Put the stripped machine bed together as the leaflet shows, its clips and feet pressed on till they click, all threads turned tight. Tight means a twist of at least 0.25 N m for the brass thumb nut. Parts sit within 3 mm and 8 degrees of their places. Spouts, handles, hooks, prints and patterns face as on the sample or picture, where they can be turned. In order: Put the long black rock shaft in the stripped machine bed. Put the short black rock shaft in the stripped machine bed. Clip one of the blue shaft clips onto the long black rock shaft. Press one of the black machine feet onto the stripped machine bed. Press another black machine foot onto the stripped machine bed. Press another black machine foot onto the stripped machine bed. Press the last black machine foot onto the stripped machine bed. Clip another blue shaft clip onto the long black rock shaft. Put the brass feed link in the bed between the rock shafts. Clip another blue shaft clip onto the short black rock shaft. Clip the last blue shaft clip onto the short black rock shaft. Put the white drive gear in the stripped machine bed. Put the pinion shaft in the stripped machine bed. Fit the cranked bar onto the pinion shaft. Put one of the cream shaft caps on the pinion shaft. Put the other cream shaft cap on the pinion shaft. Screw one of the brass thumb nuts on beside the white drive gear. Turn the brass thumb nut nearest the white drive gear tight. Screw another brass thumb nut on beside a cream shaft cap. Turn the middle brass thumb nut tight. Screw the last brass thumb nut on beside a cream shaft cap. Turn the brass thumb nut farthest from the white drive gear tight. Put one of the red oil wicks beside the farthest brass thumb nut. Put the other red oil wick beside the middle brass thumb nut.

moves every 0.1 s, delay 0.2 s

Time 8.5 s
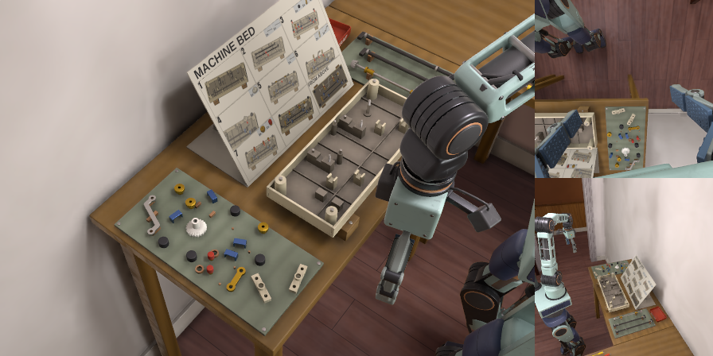C553 R549695360501600500459500409138e623599398

hold
B502502500
B506507500
B512514500
B518520500
B522525500
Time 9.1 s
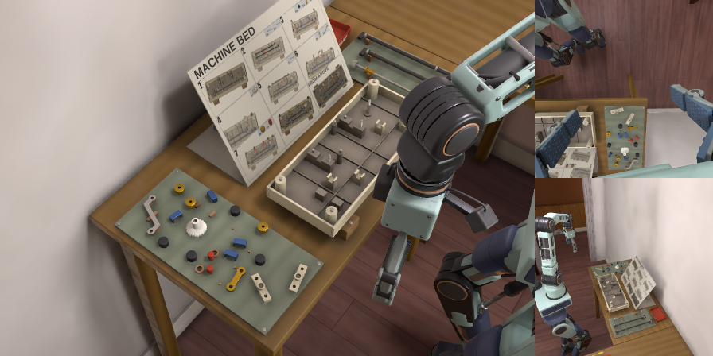C553 R547695359500600500459500409138e622599398

B526530500
B529533500
B530534500
B529533499
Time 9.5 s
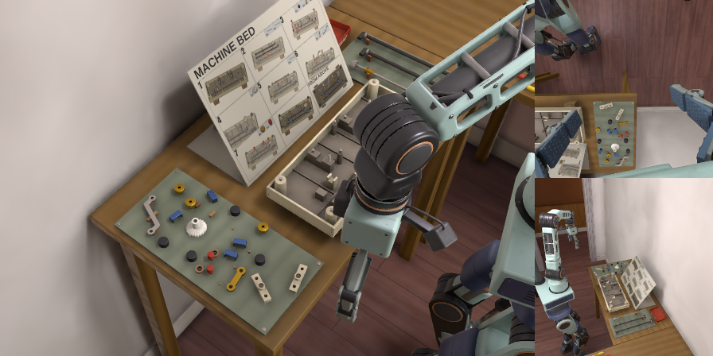C553 R533695353500600500459500409138e610599392

B528531499
B525528500
B521524500
B515518500
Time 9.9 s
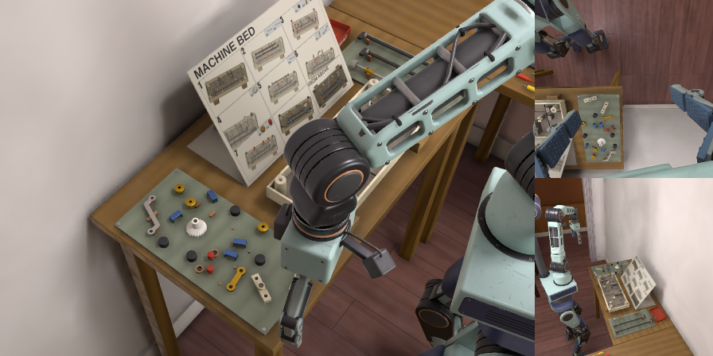C553 R515695345501600500459500409138e592599384

B510512500
hold
hold
hold
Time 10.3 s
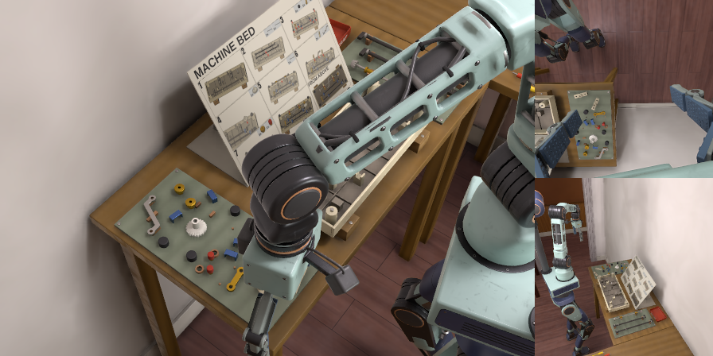C553 R506695341501600500459501409138e581599379

hold
hold
hold
hold
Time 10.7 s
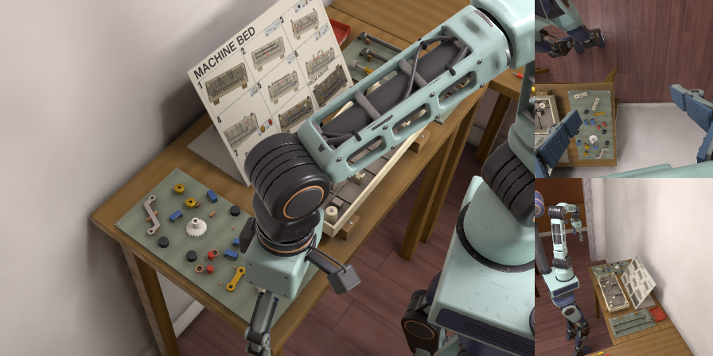C553 R507695341501600500459500409138e582599379

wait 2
Re497500505
hold
Re497500507
hold
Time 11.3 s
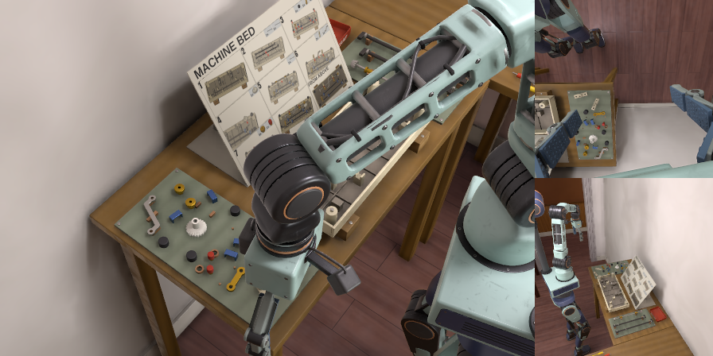C553 R507695341501600500459500409138e581599380

Re496501507
hold
Re496501508
hold
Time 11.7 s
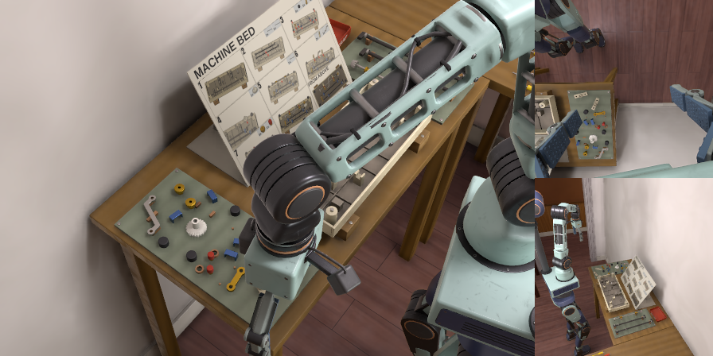C553 R507695341501600500459500409138e580599383

Re495501509
Re493501511
Re493501511
Re493502511
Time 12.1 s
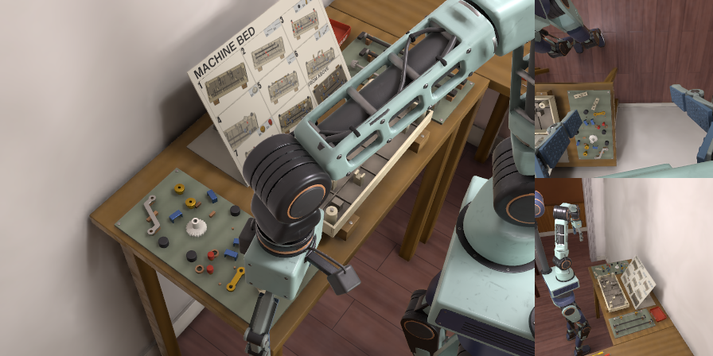C553 R507695341501600500459500409138e578599385

Re492503513
Re490503514
R500501500e489504516
R500501500e487506518
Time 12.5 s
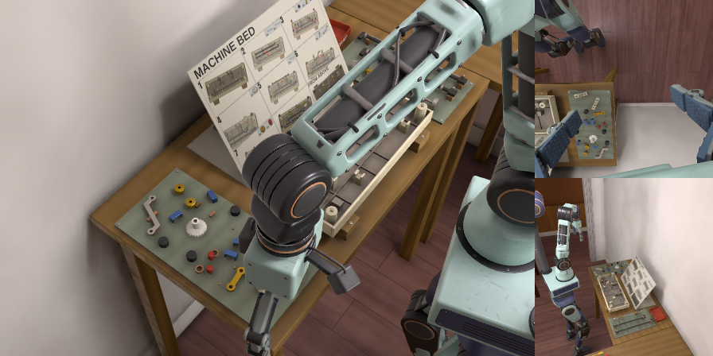C553 R507695341501600500459500409138e575600390

R500500500500500500460e485508520
R501497503500500500460e492505515
R503494507500501500460e501501511
R507494515500501500460e513497508
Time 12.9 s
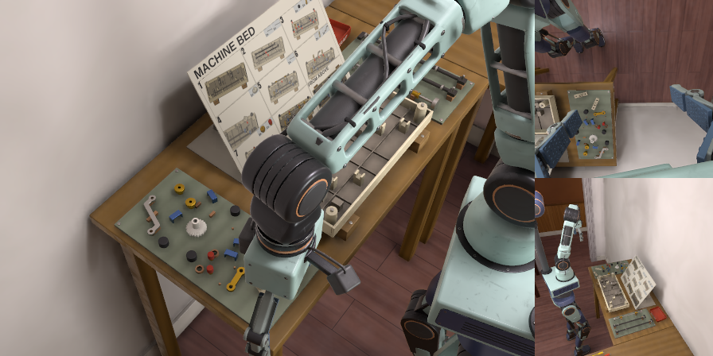C553 R507695341500600500459500409135e569602398

R511496526500501500460e526493505
R513498532500501499460e536490499
R514501533500501499460e532493500
R514504532500501499460e522499514
